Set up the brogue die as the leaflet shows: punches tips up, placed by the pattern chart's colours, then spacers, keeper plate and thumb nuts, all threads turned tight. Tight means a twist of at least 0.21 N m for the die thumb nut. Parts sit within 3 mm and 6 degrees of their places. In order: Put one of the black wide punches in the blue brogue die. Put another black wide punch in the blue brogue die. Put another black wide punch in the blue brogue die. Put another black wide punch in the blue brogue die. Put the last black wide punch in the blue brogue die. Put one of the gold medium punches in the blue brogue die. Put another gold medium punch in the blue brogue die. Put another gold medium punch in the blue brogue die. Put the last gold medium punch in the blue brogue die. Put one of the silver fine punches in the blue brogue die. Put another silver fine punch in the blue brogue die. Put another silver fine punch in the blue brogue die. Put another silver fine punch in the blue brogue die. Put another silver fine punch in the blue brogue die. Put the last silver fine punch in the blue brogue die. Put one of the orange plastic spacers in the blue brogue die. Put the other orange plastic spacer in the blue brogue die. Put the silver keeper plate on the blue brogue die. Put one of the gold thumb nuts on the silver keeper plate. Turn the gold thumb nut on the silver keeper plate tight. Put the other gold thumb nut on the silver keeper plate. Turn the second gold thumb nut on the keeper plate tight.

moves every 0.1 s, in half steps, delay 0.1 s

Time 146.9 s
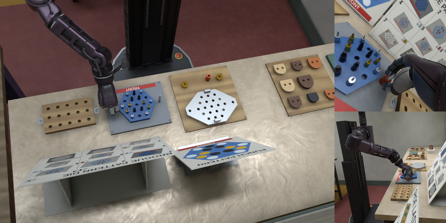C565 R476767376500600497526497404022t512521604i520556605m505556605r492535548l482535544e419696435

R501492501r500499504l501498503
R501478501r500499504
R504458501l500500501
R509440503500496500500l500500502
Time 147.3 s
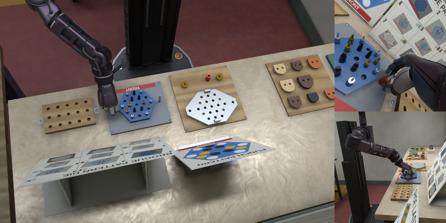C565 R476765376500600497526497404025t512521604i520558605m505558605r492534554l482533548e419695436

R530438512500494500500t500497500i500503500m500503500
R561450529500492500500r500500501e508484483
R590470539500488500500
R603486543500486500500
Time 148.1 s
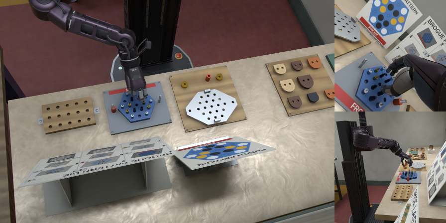C565 R502753387501600496540496408031t512518604i520561605m505561605r492534556l482533550e427694425

R607500547501476499500e574508441
R607500547500476500500e584508442
R604500548500476500500e588512449
R604498548500476500500e595508453
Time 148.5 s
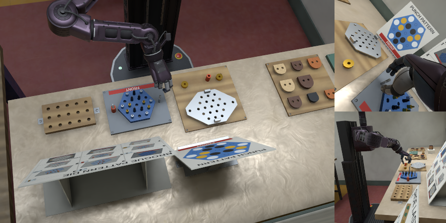C565 R522753396502600497554496416031t512518604i520561605m505561605r492534556l482533550e442696413

R604498548500478500500e598510459
R604500548500478500500e603510466
R604500548500480500500e604496470
R600498546500482500500e606484477
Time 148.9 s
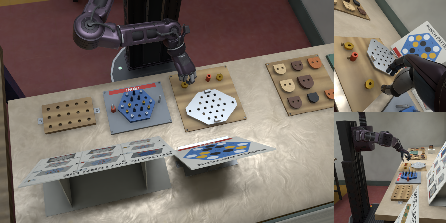C565 R543753405502600497566497425031t512518604i520561605m505561605r492534556l482533550e462697404

R591504541500484500500e594488485
R578514537501486499500
R559524529499490499500
R537536519499492499500
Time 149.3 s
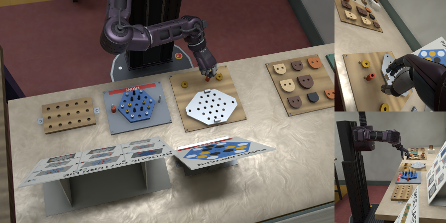C565 R561754413502600498574497433031t512518604i520561605m505561605r492534556l482533550e482696401

R520540511
R507534504
R501522501
R501512501
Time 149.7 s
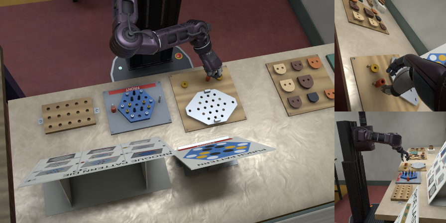C565 R567761416502600498577497436031t512518604i520561605m505561605r492534556l482533550e488702402

hold
R501500501
hold
hold
hold
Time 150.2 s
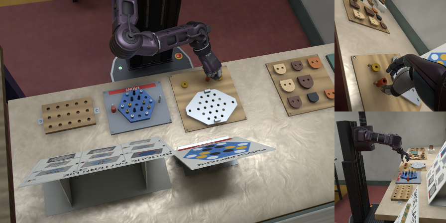C565 R567762416503600498577496436031t512518604i520561605m505561605r492534556l482533550e488703402

R500510500
R500520500
R500526500e503512503
R501524501
R501516501
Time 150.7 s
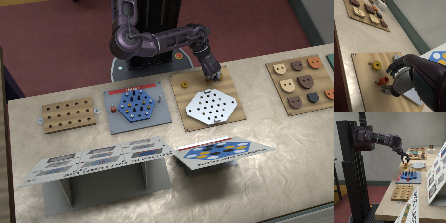C565 R566766415502600498577497436031t512518604i520561605m505561605r492534556l482533550e487705403

hold
hold
Rt500505500i500496500m500496500
hold
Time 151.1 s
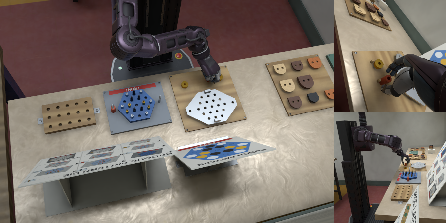C565 R566768415503600497577496436030t512518604i520561605m505561605r492534556l482533550e488706403

Rt500505500m500496500
Rt500504500i500496500m500495500
Rt500504500
Ri500496500m500495500
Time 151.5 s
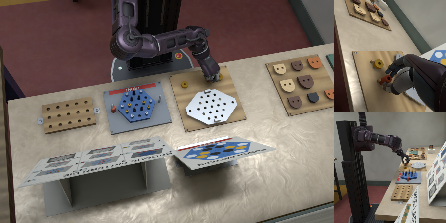C565 R566768415503600497577496436019t512524604i520556605m505555605r492534556l482533550e488706403

Rt500503500i500496500m500495500
Rt500504500i500496500m500495500
Rt500499500i500496500m500499500
Ri500496500m500501500
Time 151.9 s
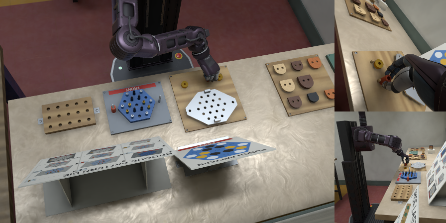C565 R566768415503600497577496436013t513526605i520551605m505551606r492534556l482533550e488706403

Rt500504499i499500500m500498499
Rt501511497i499498499m500495498r500500498l500500499
Rt501514497i499498499m500493498l500500498
Rt501510497m500495498r500500497l501500498
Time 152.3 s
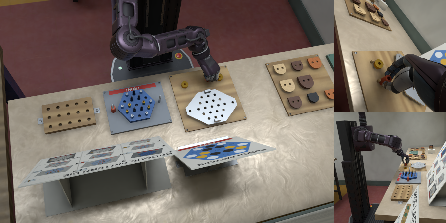C565 R566768415503600497577496436011t513527604i520551605m505551605r492534555l482533550e488706403

R501496501t501510497i499495498m500494497l501500498
R501486501r500500498l501500498
R501470501r500500498l500500498
R501446501t501511497r500500498l500500498
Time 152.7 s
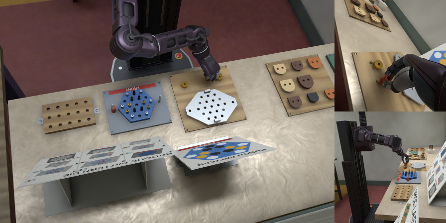C565 R566766415503600498577496436010t513527604i520550605m505550605r492534552l483533547e488706403

R497428500500504500500r500500498l500500498
R476420488500506500500r500500498e477436492
R453426474500508500500t501512496m499494498r500500498l500500498e452418492
R426452459500512500500t501514495i499494498m499493497e426430499
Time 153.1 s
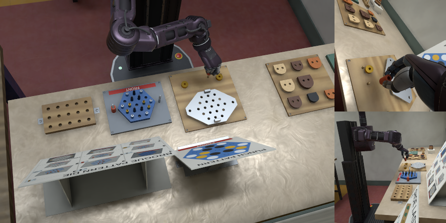C565 R563752413503600497575496434010t513527604i520550605m506550605r492533550l482533545e485697401

R410480449501514501500r499501498l500501499
R401496444501516501500l500501499
R400498443500516500500m500492497
R403500445499516501500
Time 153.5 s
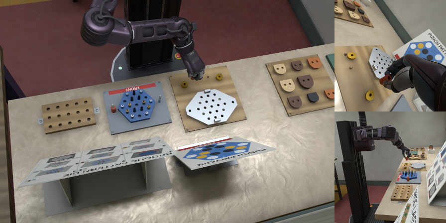C565 R545748403503600498568497427010t512528604i520550605m505550605r492534548l482534544e467688402

R408500448499514501500
R418500452499514501500r500501499l500501499
R427500458500512500500
R441504466501508501500
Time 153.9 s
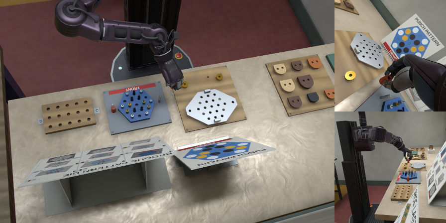C565 R527748392502600497560496420010t512528604i520550605m505550605r491535547l482535543e448688409

R453510474500506503500
R470516482
R484520490
R494514497
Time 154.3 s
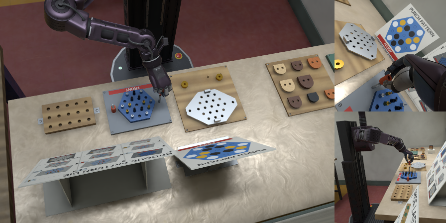C565 R519750387501600497558497418010t512528604i520550605m505550605r492535547l482535542e440689414

hold
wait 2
R501502501
R501506501
R500510503
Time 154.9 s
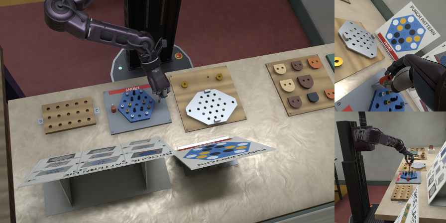C565 R518752387501600497558497418010t512528604i520550605m505550605r492535547l482535542e439690415

R500512503
R501512501
R501512501
R501512501
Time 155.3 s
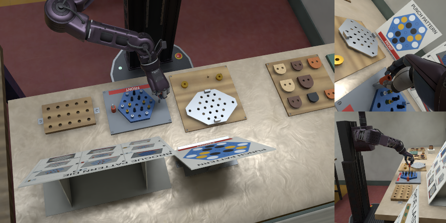C565 R518754387501600497558497418010t512528604i520550605m505550605r492535547l482535542e439691415

R501512501499500499500
R501512501
R501512501
R501512501
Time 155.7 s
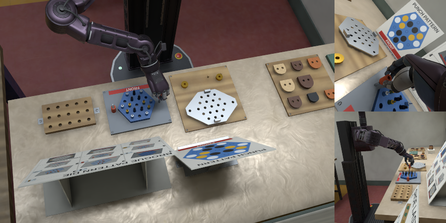C565 R518757387502600497558496418010t512528604i520550605m505550605r492535547l482535542e439693415

R501512501
R501512501e501500499
R501510501
R501510501
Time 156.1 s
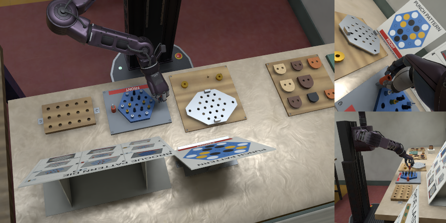C565 R518760387502600497558496418010t512528604i520550605m505550605r492535547l482535542e440694414

R500512503
R501512501
R501512501
R503512503
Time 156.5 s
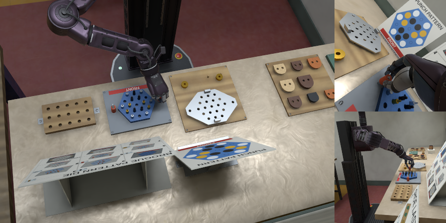C565 R518762387502600497558496418010t512528604i520550605m505550605r492535547l482535542e440695414

R503512503
R501510501
R501510501
R501512501
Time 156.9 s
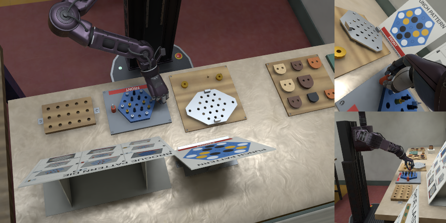C565 R518764387502600497558496418010t512528604i520550605m505550605r492535547l482535542e441697414

R501512501
R501508501
R501504501
hold
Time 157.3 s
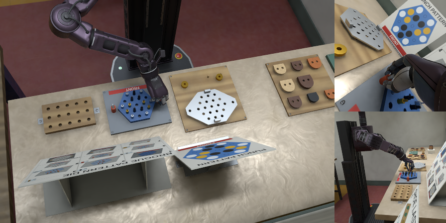C565 R518767387502600497558496418010t512528604i520550605m505550605r492535547l482535542e441698414

hold
Rt500509497i499495498m500494497r500501500
Rt500503499i500498499m500498499
Rt500499500i500501500m500501500r500499500
Rt500497500i500504500m500503500r500499500
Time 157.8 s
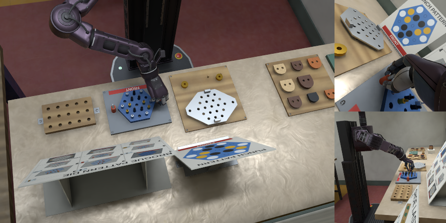C565 R518767387502600497558496418010t512527604i520550604m505550605r492536547l482535542e441698414

Rt500496500i500506500m500505500
Rt500494500i500507500m500507500r500500502l501498502
Rt500496500i500504501m500505500r500499505l500498504
Rr500499504l500499503
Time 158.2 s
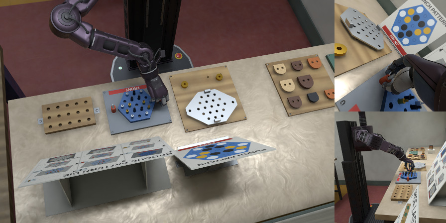C565 R518767387502600497558496418020t512523604i520556605m505555605r492535547l482535543e441698414

R500496503l500499505
R500484503r500500504
R501468501
R510446498504502501500
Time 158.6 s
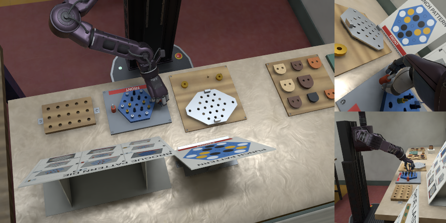C565 R518766387502600497558496418024t512521604i520558606m505558605r492534552l482532548e441698414

R523434494506504503500i500499500r500500502l500500501e517456486
R555442483510508504500t501505499i499497499m500498499r500500501
R586464471513512507500t501502500i500498500m500498500
R607482461517516508500t501504499i499497499m500498499
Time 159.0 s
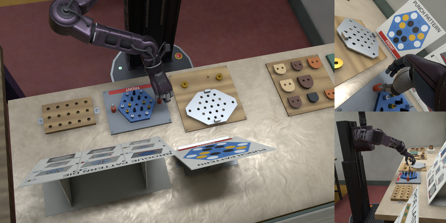C565 R522755386501600500555500417023t512521604i520557605m505558605r492534555l482532550e445691411

R614492460519518510500t501508498i499495499m500496499r500500498l501501498
R615498461520520511500t500501500i500499500m500499500r500501500l501500500e639492465
R614500462520520511500t500505500i500498500m500498500r500500499l500501499e641496478
R612498461519520510500t499494502i501503501m500502501r500500501l500500501e641502492
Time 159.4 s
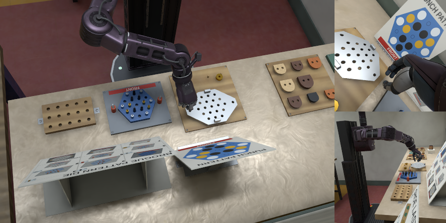C565 R544753378495599514544515412013t513528603i519552604m505554604r492534554l482533549e470688402

R607500464519520510500t500496501
R596506467517518508500
R580518472513516507500
R553532482509512505500
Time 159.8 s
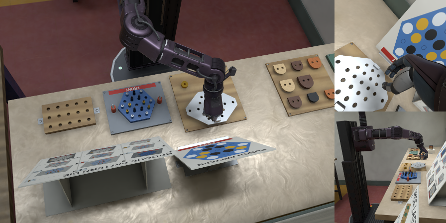C565 R565753371491595529531531410019t513524604i520555605m505556605r492534555l482533550e499690402

R532542489506508503500
R514542494
R504534499
R499520501
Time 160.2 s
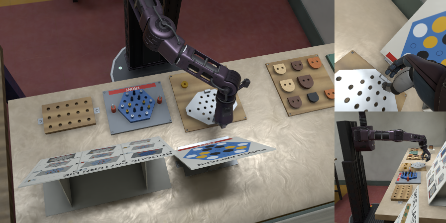C565 R573760368491593535524537410020t513523604i520555605m505556605r492534555l482533550e513697407

R499506501
hold
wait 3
R499498501
R497498503
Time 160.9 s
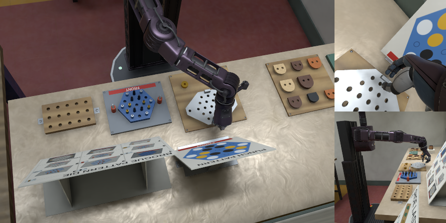C565 R573763368491593534525536410020t513523604i520555605m505556605r492534555l482533550e513699408

hold
hold
hold
R501510501
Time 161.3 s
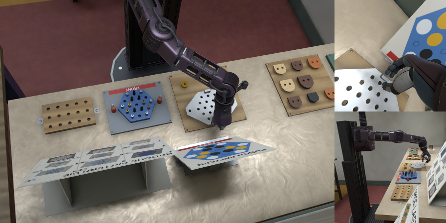C565 R573763368491593534525536410020t513523604i520555605m505556605r492534555l482533550e513699407

R503522500
R503530500
R501528501
R499516501
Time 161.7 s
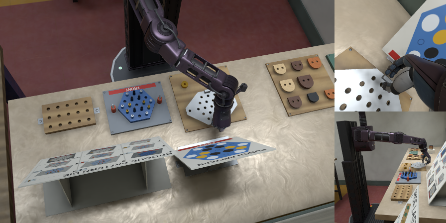C565 R573767368491593535525536410020t513523604i520555605m505556605r492534555l482533550e514701408

hold
hold
R501500501t500505500i500495500m500496500
hold
Ri500494500m500495500
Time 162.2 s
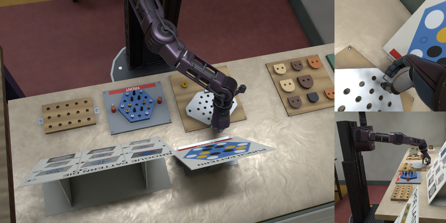C565 R573768368491593534524536410019t513524604i520554605m505555605r492534555l482533550e515702409

Rt500504500i500499500m500495500
Rt500499500m500495500
Rt500501500i499497499m501500500
Rt500508497i499493498m500497498r500500499
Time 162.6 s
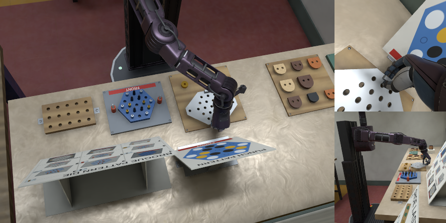C565 R573769368491593534524536410012t513526605i520551606m505550606r492534555l482533550e515702409

Rt501517494i498490497m500494496r500500498l500500498
Rt502520493i498490497m499492496
Rt502519493r500500497l501500498
Rl501501498
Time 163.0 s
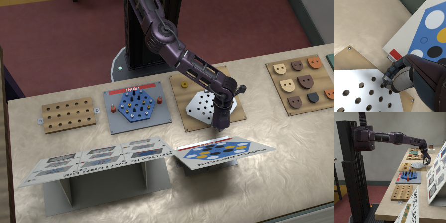C565 R573769368491593534525535410008t513529604i519548605m505550605r492534553l482533548e515702409

Rm500492497r500500498
Rr500500498l500500498
hold
Rm500492496r500500498l500500498
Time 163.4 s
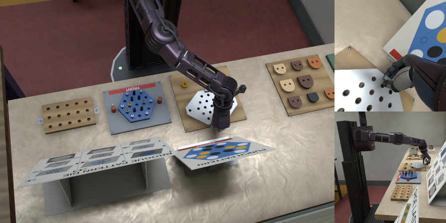C565 R573769368491594534525535410007t513529604i519548605m505550605r492534550l482533546e515703409

hold
R500490503
R500476503r500501498l500501499
R499454501
R497432503
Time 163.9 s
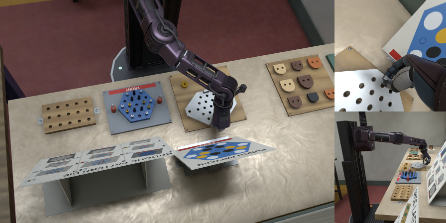C565 R573767368491594534525535410008t513529604i519548605m506550605r492534549l482534544e514702408

R476420502
R446426501m499491496r499501499l500501499
R412446499e405456469
R392472499e391458475
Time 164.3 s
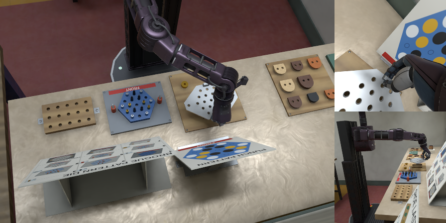C565 R568754368491594534525535410007t513529604i519548605m506550605r492535548l482535543e506694404

R383490498
R381498499504502501500
R381498499
R381498499
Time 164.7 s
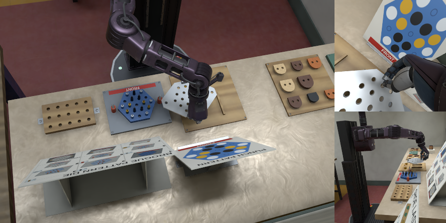C565 R546750367491594534524535409007t512529604i519548605m505550605r491535547l482535543e483688401

R381498499
R385498498
R394498498
R407498499t503519492i499492497r500501500
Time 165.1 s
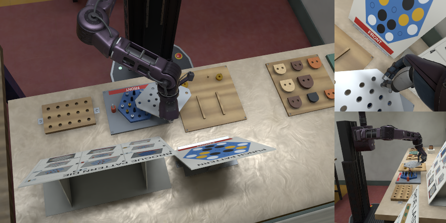C565 R523750366491594534524535410007t513529604i519547605m505549604r491535547l482535543e462688404

R421498502
R435500501
R452506501
R469512501
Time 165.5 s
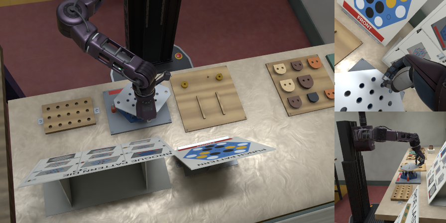C565 R506751366491593535524536410007t513528604i519547605m505549604r491536547l482535543e448688409

R482510502
hold
R500500503501502501500
R503498503
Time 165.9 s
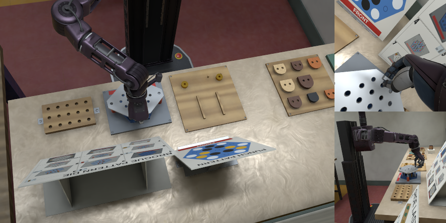C565 R501753366491593535524536410007t513528604i519547605m505549604r491536547l482535543e445689411

R503498503501500501500
hold
R501498501503500500500
R501500501504502499500
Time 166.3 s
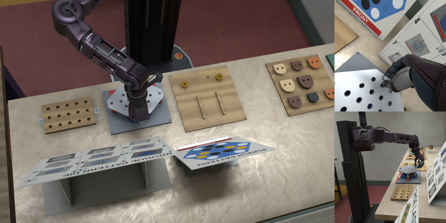C565 R501753366491593535523536410007t513528604i519547605m505549604r491536547l482535543e446690411

R501502501506504500500
R501504501506504500500
R503504500506504500500
R503502500e508482494
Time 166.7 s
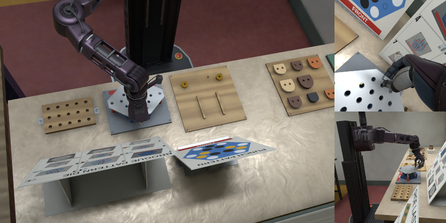C565 R501754366492592538522539410007t513528604i519547605m505549604r491536547l482535543e446690410

R501500501503502500500e506482494
Re500490500
hold
Rt502520492i499493498m499493498
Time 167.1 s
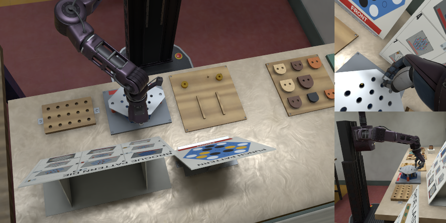C565 R501755365493592540521540411007t513528604i519547605m505549604r491536547l482535543e447688410

hold
hold
R501500501
R501502501
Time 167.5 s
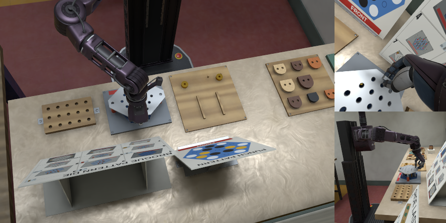C565 R501755365493592540521540411007t513528604i520547605m504548605r491536547l482535543e447688410

R501504501
R500504503
R500502503
R500502503
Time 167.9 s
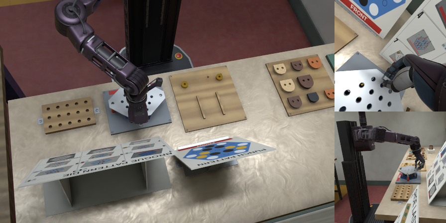C565 R501756365493592540521540411007t513528604i520547606m504548605r491536547l482535543e448689409

R503502503
R503502503
hold
hold
